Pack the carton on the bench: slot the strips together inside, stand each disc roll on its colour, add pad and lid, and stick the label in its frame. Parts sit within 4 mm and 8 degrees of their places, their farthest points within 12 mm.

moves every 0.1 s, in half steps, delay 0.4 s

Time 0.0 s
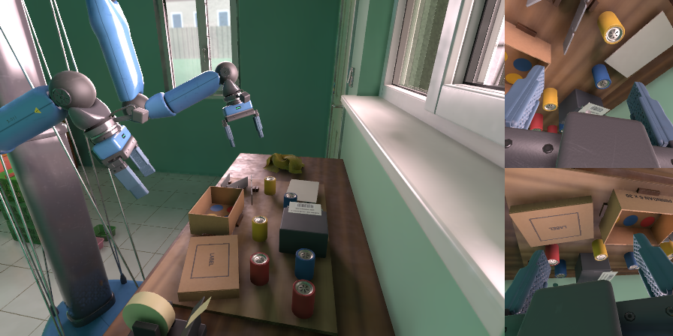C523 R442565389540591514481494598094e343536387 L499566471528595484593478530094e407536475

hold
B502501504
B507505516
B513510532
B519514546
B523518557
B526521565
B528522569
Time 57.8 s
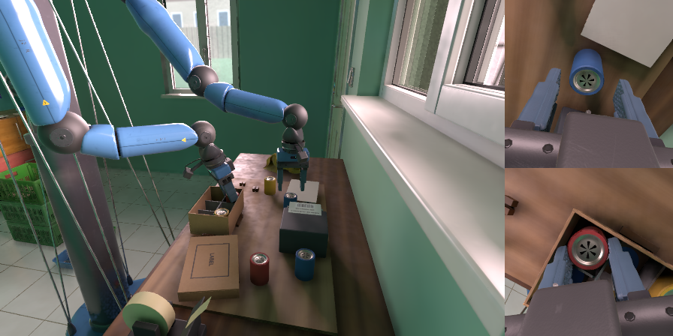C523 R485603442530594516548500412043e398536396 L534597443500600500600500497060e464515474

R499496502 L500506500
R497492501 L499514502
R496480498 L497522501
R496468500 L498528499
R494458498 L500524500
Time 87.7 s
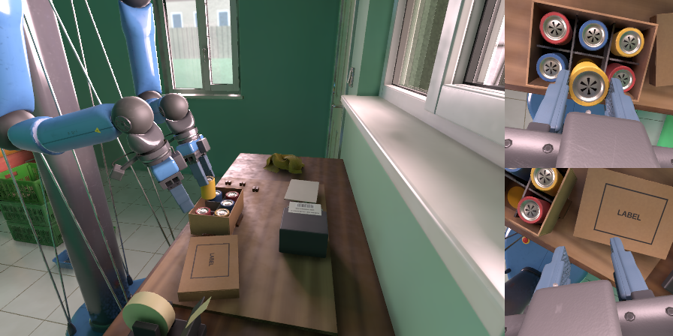C523 R463579389530594516548500412046e368534397 L469584431533594493481500402042e408536503

L497548501
L497536501
L500524500
L500516500
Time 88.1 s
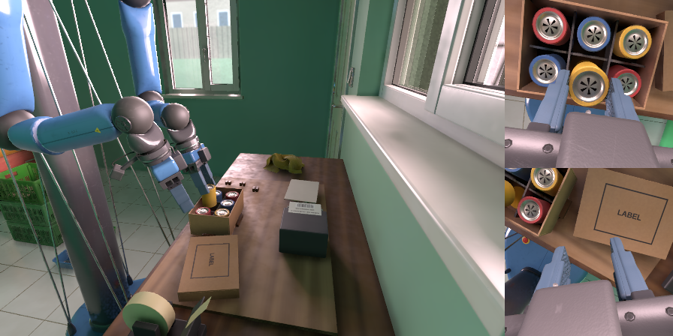C523 R463579389530594516548500412046e368534397 L470592431533594494481500402042e408536502

L500514500500498500510
L500508500500500500504
hold
L499500502500500500500
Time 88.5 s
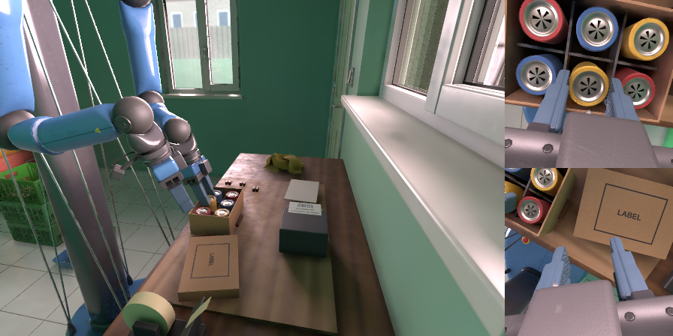C523 R463579389530594516548500412046e368534397 L469601431534594493481500402042e408536502

hold
hold
hold
hold
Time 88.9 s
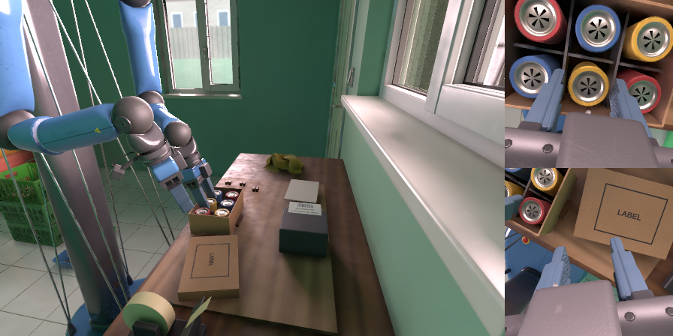C523 R463579389530594516548500412046e368534397 L470603431534594493481500402052e408536502

L500494500
L500488500
L500476500
R501500503500502500485 L500464500500500500493
R509500508500504500500 L502454501
R521500518500506500472 L508450506500500500480
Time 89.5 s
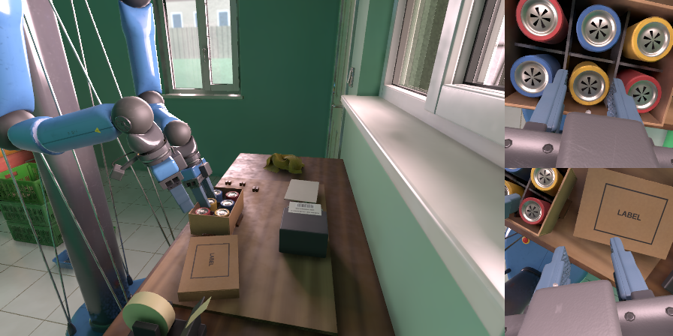C523 R463579389530594516548500412046e368534397 L469602431534594493481500402046e408536502

R542502533500512500500 L524456519
R561504546500518500472 L542468533500502500487
R573504558499522502500 L562480548
R580504563499524502494 L577490559501502498487
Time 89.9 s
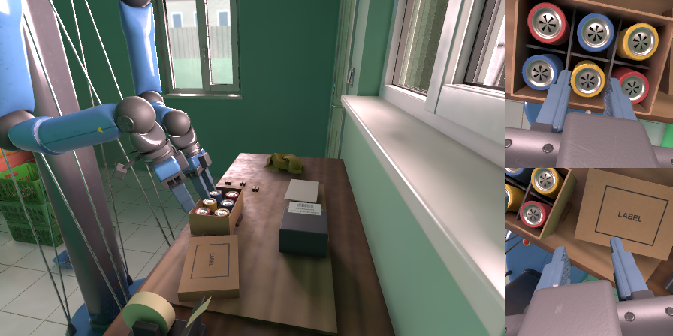C523 R464579390530594516546500411042e369534396 L470594431534594493481500402032e408536502

R583504564500524500500 L582494563
R582504563501524498500 L583494564501502498500
R580502563501526498500 L583494566501502498500
R580502563501526498500 L583494566501502498500
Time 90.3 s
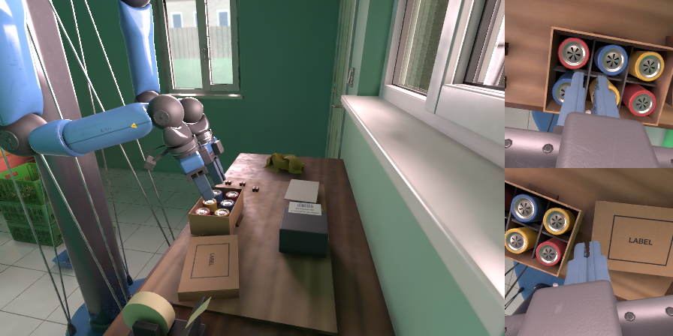C523 R478580401531594511533500406000e379536392 L480588439533594493480500402006e407536502

R581504565501524498500 L583496566501502498500
R581504565501524498500 L585494565499502497500
R582502563499524497500 L585494565501502498500
R580502563499524497500 L583494566501502498500
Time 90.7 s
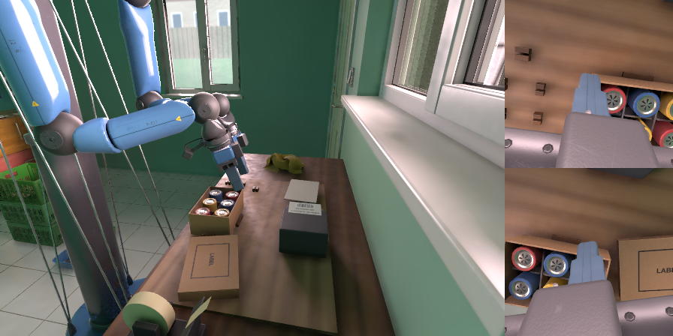C523 R496581415533594504514499401000e397536394 L499587453534594492478500402000e409537499

R580504563501524498500 L583494566501502498500
R578504562502524496500 L583494566501502498500
R575502558502522496500 L583494564501504498500
R565502552502520496500 L582494563
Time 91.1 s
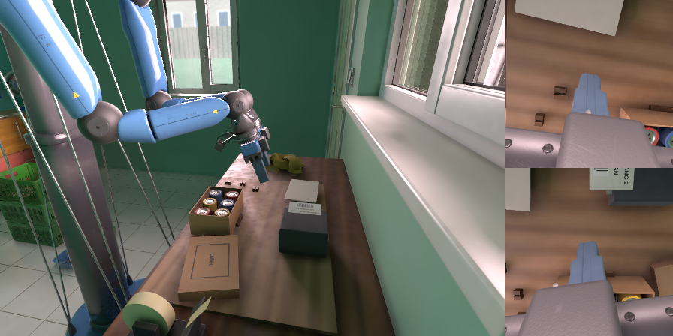C523 R514582429534594497496499400000e417532402 L518585468535593491476500403000e419536495

R547502538502514496500 L578494562501502498500
R529500523501508498500 L569494553
R513500510 L549494538
L529494523
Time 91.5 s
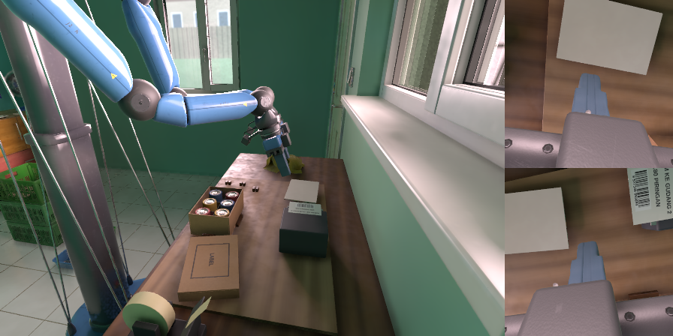C523 R532583442535593492478500402000e436521413 L536585482535593490473500404000e434534495

L512496512
L503498503
hold
hold
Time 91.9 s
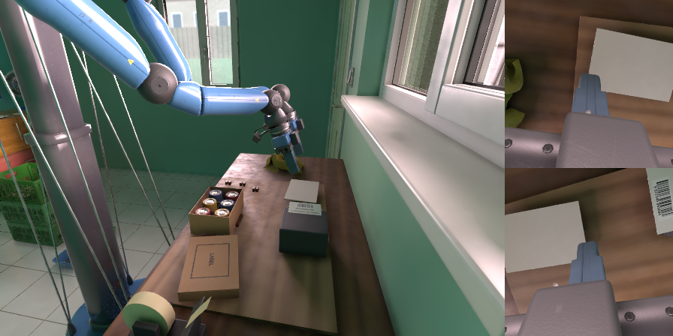C523 R537584446536593490473500404000e445512419 L550584492536593490473500404000e448529498

hold
R500508500e500508500 L500508500e498510499
R500522500e500524500 L498524499e500524500
R498538499e500536500 L498538499500502500500e500538500
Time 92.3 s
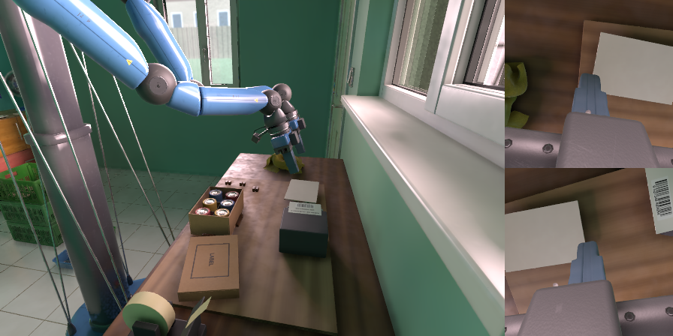C523 R537584446536593490473500404000e445512419 L551584493536593490473500404000e450528498

R500548500e502538501 L501548498e500542500
R500550500e504538502 L502550501e500542500
R500544500e502538501 L500546500e500542500
R500538500e500540500 L500538500e498540499
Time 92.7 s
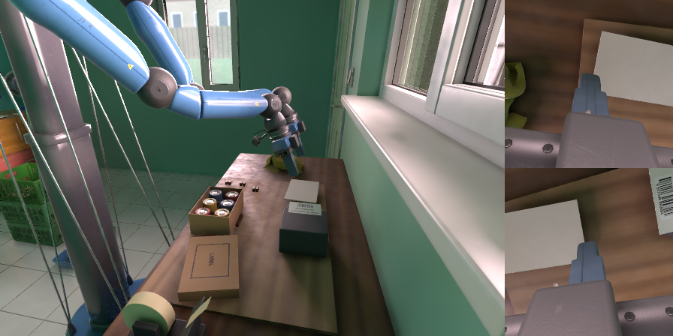C523 R537586446536593490473500404000e445515419 L550586493536593490473500404000e449530498

R500536500e500540500 L498536499e498540499
R498538499e500540500 L498536499e500540500
R498534499e498540499 L500534500e500540500
R500522500e496540498 L500522500e500538500
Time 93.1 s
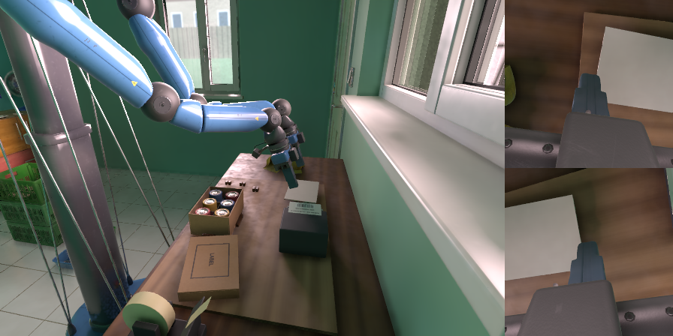C523 R537598446536593490473500404000e446523419 L551598493536593490472500404000e450539498

hold
hold
hold
hold
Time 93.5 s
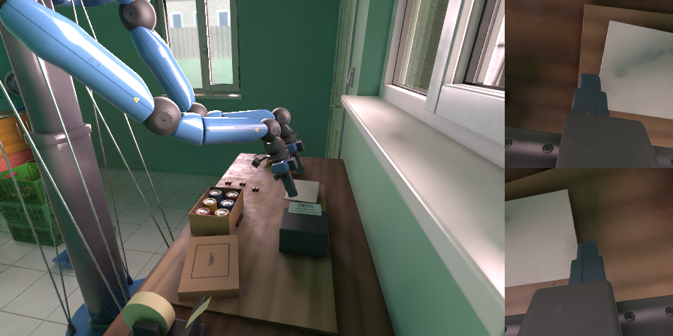C523 R537605446536593490473500404000e446532419 L550605493536593490472500404000e449548498

hold
R499508502 L500508500
R499518502 L500518500
R498524504500502500500 L499524497498500499500
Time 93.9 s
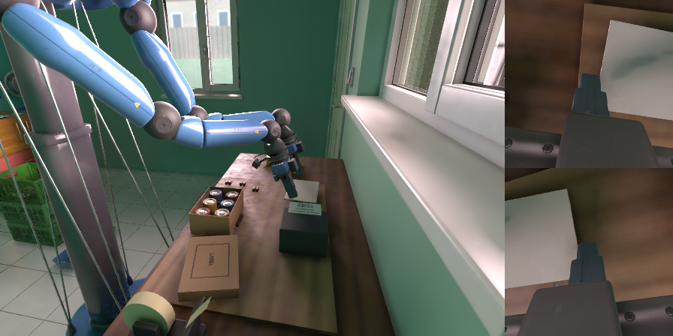C523 R537606446536593490473500404000e445535419 L551606493536593490472500404000e449550498

R500526504 L498526495
R501518507 L496518494
R501506509 L497508492
R501500507 L499502493
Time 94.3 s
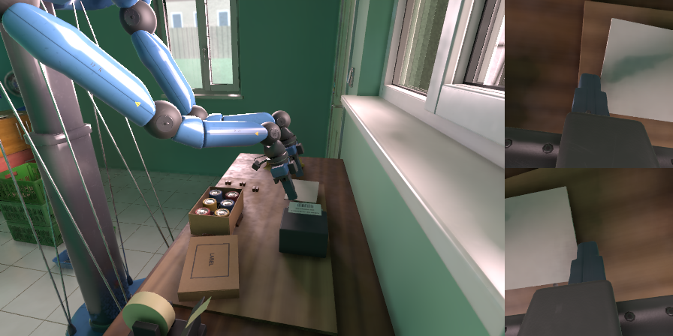C523 R537608446536593490473500404000e446534419 L550608493536593490472500404000e449550498

R501500507 L497500492
hold
hold
hold
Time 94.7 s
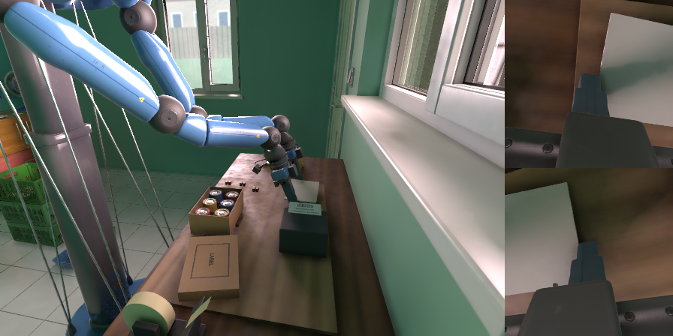C523 R537612448536593489472500404000e448532421 L550612492536593489472500404000e449550498

R498494506 L496494489
R492486503 L490486487
R478472495 L474474480499498502500
R461462485502498501500 L454468470498498504500
R439458474504496502500 L433464458
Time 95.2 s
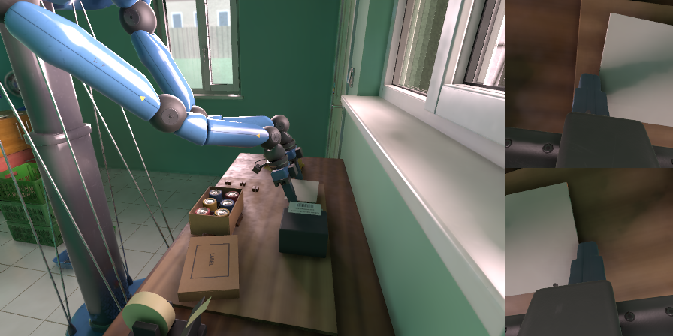C523 R537612448536593489472499404000e449531421 L550612492536593490473501404000e449551498

R425458466503496503500 L417462451498498504500
R417460460503496503500 L408462445498498506500
R417462460503496503500 L408464445498498506500
R417466460503496503500 L406468445497498507500
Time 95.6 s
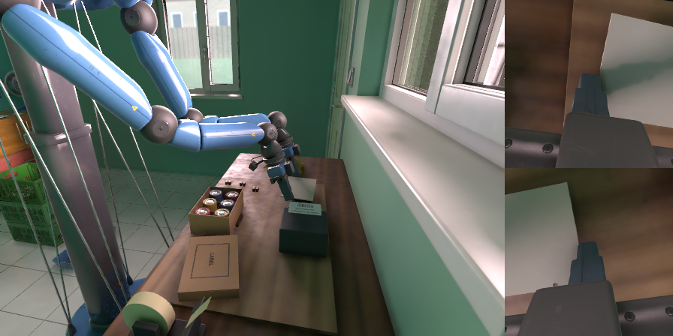C523 R533607445535593488472499404000e441539417 L545607489536593491474501404000e444553497

R415468459503496503500 L406472445497498507500
R413474460505496504500 L407478443498498506500
R413482460505496504500 L405484442498498506500
R412492458505494504500 L403492443498498506500
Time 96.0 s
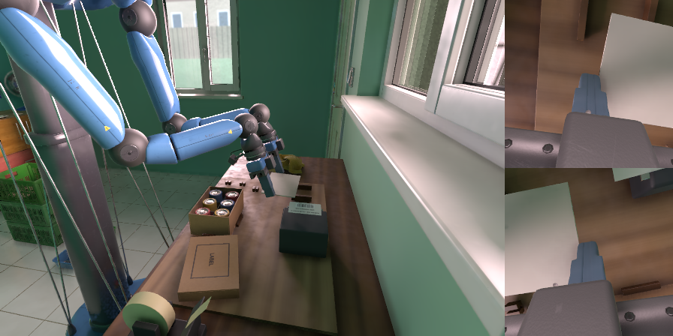C523 R517600437533594490474499404000e424551408 L529600481534594492475501403000e429557495

R412498458505494504500 L403498443497498507500
R412500458502496505500 L403502441497498507500
R413500458502496505500 L405502442498498506500
R422500464505496504500 L414502448498498506500
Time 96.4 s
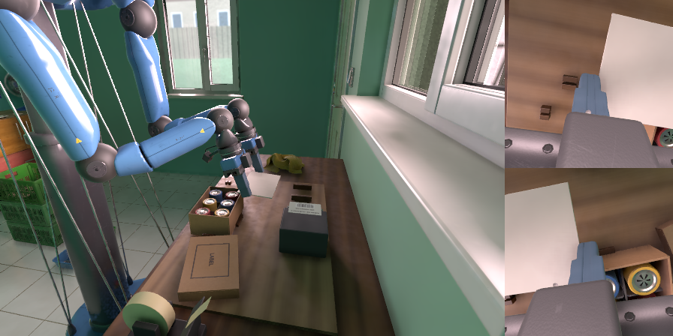C523 R499594426530595491476499403000e407557400 L510594471531595494478501402000e415559496

R434500472 L426502453496498505500
R453500482504498502500 L448500465496500505500
R473498493 L469500476
R490498502 L486498483
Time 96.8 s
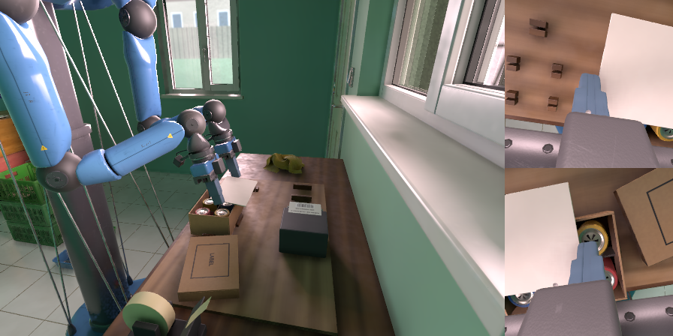C523 R477594414526596492479498402000e390559392 L487594459528596496481502402000e405559502

R499498506 L496498489
R503498508504498500500
hold
hold
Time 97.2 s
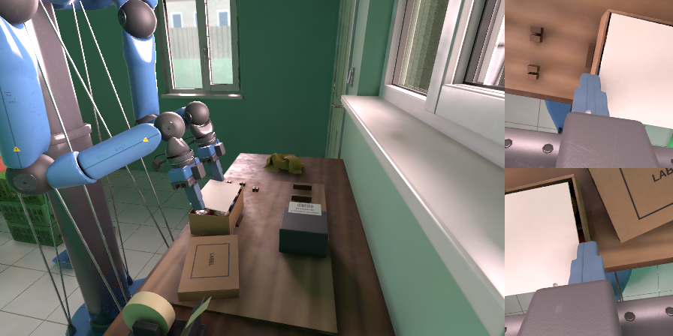C523 R466594408525597493480498402000e378558389 L475594453526597497482502402000e402558506

R501502509503498499500 L500502489
R503506508 L500506489
R506510507503498497500 L502510490496498500500
R506512507 L502514490
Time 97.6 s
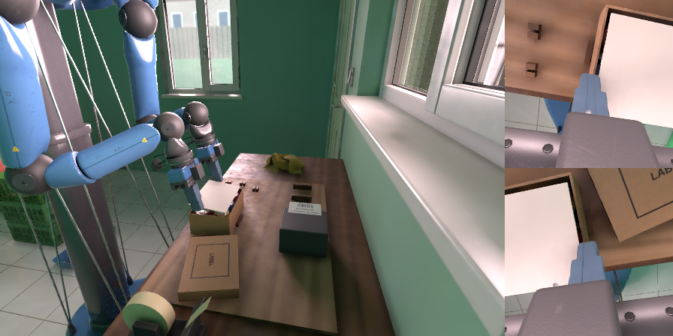C523 R466595408524597494480498402000e378558389 L475595453525597497482501402000e401558506

R506510507 L504512491496500498500
R508506508 L505506489
R506504507 L504502491
R507500505 L503502493
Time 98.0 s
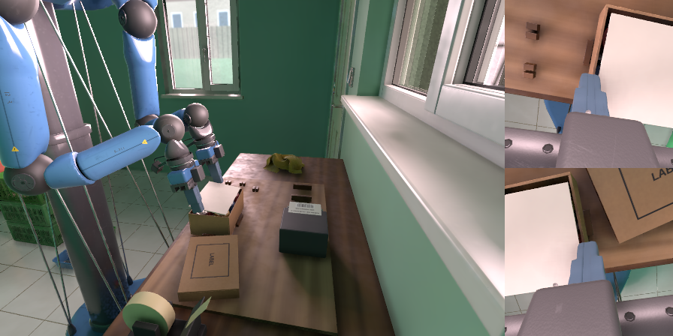C523 R466596408524597493481498402000e378558388 L475596453525597497482501402000e401558506

R506500502 L504500495
R503500499 L504500500
R500500496 L505500504
R499500493 L504500506
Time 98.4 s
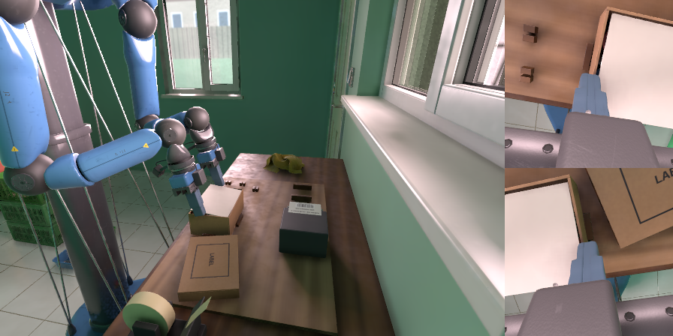C523 R467598408525597493481498402000e378558389 L476598453526597497482501402000e401558506

hold
L499500502
hold
hold
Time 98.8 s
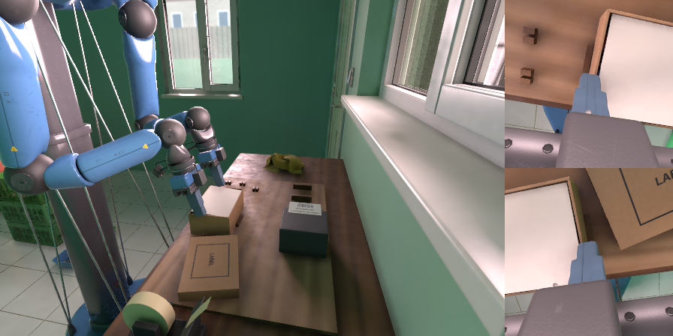C523 R467598407525597495481500402000e377558389 L476598453526597495482500402000e401558506

R500498500
R500490500e500490500 L500490500e501490498
R500474500e500474500 L500474500e501474498
R500458500e500462500 L500458500e501462498
R500450500e502458501 L500450500e503458499
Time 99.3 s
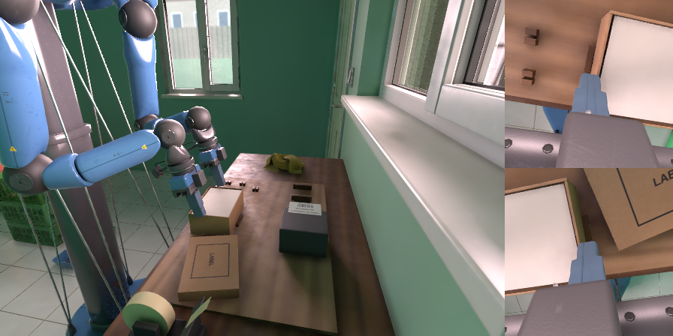C523 R467598407525597495481500402000e377558389 L477598454526596495482500402000e401558506

R500450500e502458501 L500450500e503458497
R500454500e500458500 L500454500e503460499
R500462500e500460500 L500462500e500460500
R500474500e496460498 L500474500e497460501
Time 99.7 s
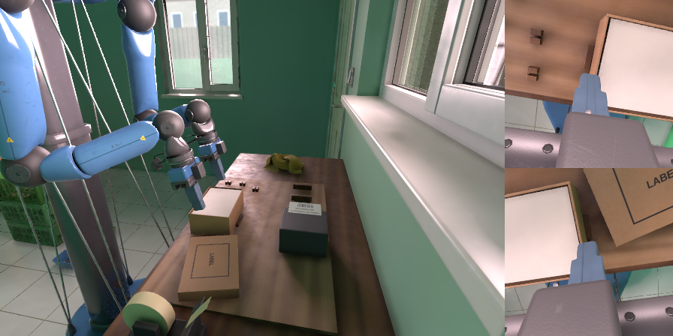C523 R467591406525597495481500402000e377553389 L477592454526597495482500402000e401553506

hold
hold
hold
hold
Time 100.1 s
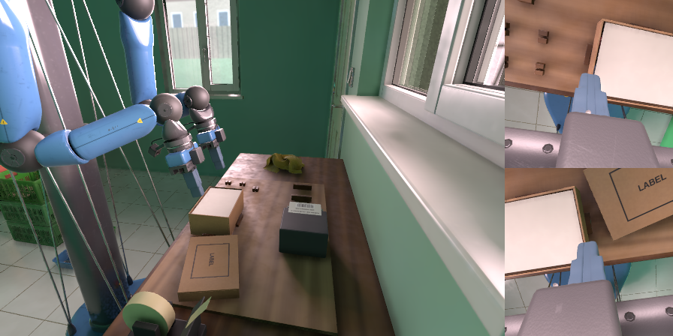C523 R467582406525597495481500402000e377544389 L477582454526596495482500402000e401544506

hold
R502504490499498502500 L500490500
R503510477 L499480497
R507518457500494504500 L500476485501498503500
R511526439501492509500 L498478469499496506500
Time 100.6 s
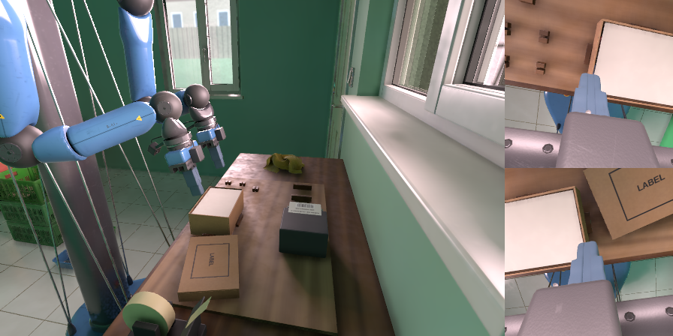C523 R467582406525597495481500402000e377541389 L477582454526597495482500402000e401541506

R516534426500490511500 L498494445501492509500
R518538418500490511500 L499512426500490511500
R517540416500490511500 L498522414499488513500
R517538416500490511500 L496528409500488515500
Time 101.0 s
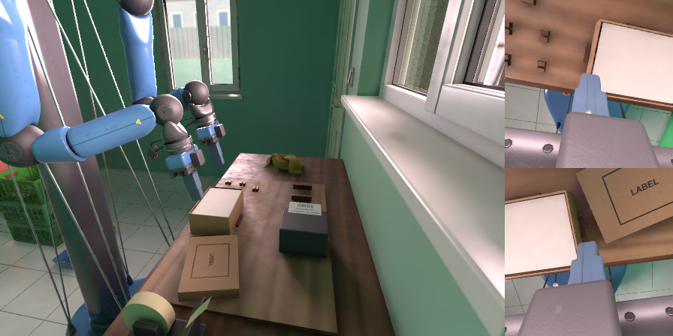C523 R468584401523597495484499401000e377541390 L476578453525597495483500401000e402542505

R517538416500488511500 L495530406500488515500
R515538415500488511500 L495532406501488513500
R515538415500490511500 L496532407501486513500
R516536418500490511500 L497532410501486513500
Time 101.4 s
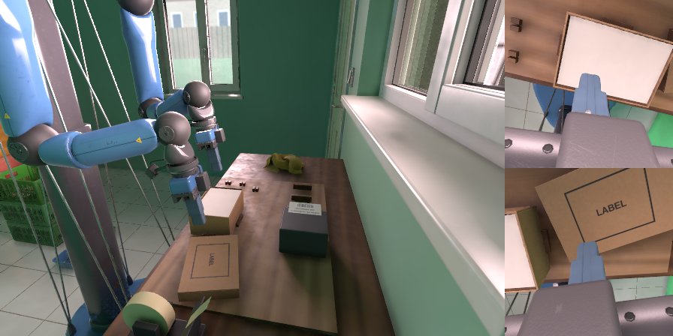C523 R471591387517599497490499400000e383542393 L476579440519598497489499401000e412542496

R515534424500490511500 L497534420499490513500
R513530434499492508500 L496540437498492510500
R510520452499494506500 L497548462499494506500
R504510471498496504500 L497554481
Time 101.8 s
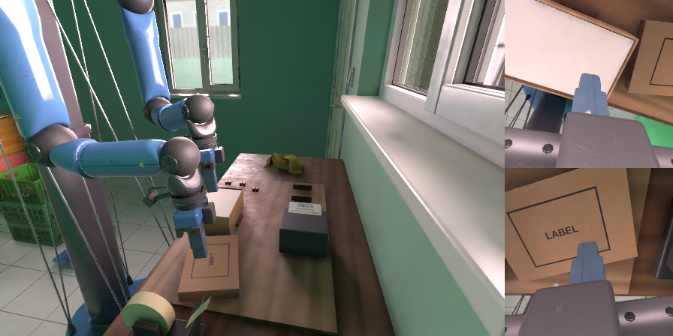C523 R475601366508600500500500400000e395542391 L475587417507600500500500400000e423540481

R501502487 L498554495
L500548500
R499498502500500500500 L500534500
L500522500
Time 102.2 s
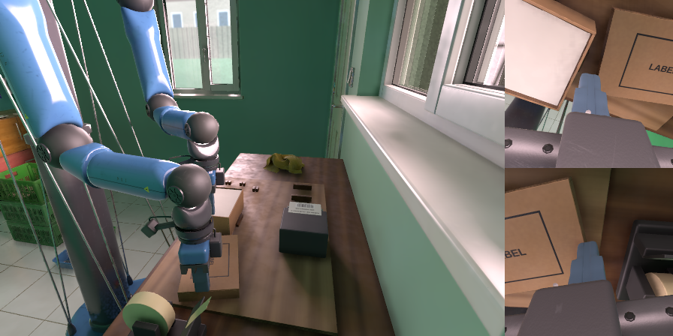C523 R478608351501600501507501400000e405541385 L474596403500600501507501400000e430536469

L500510500
hold
hold
L499500502
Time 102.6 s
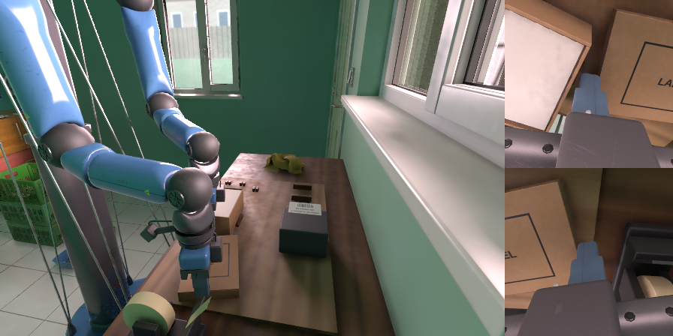C523 R478608350500600500507500400000e406540384 L474607402500600500507500400000e431535468

hold
R500500500
R500504500 L500504500
R502512501 L500512500
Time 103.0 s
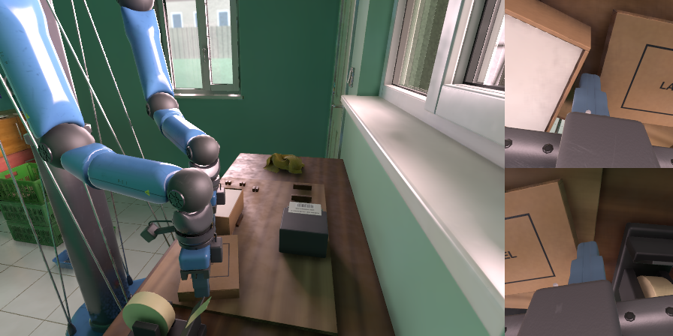C523 R478608350500600500507500400000e406540384 L474608402500600500507500400000e431535468

R501520503 L501518498
R498524504 L501524498
R500522504 L500522496
R499512506 L499512493
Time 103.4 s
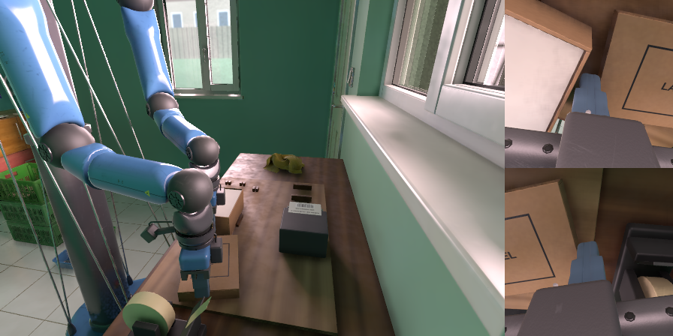C523 R478608350500600500507500400000e406540384 L474609402500600500507500400000e431535468

R499502508 L501502492
R499500508 L501498492
R499500508
hold
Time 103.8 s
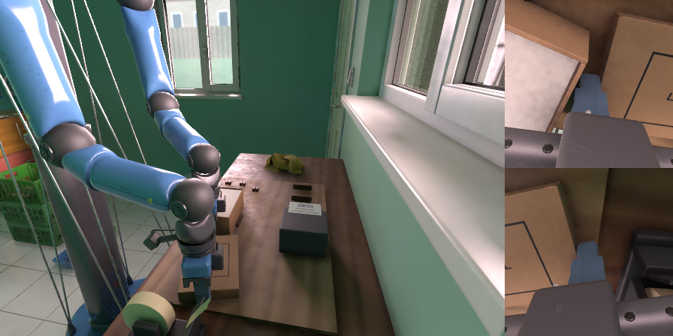C523 R478614350500600500507500400000e407540384 L474614402500600500507500400000e432534466

hold
hold
R498494506 L501492494
R498484506 L501482494
